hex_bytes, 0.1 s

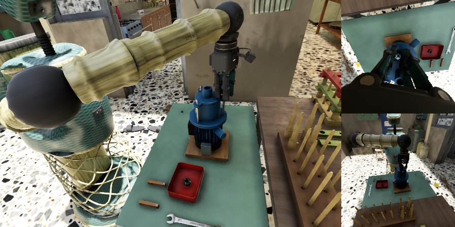R 145 332 577, 0 100 0, -65 0 -76, 18. Camera 597, -7 57 82, 99 13 0

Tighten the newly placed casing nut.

7FF7F77FE8047FC576D6E
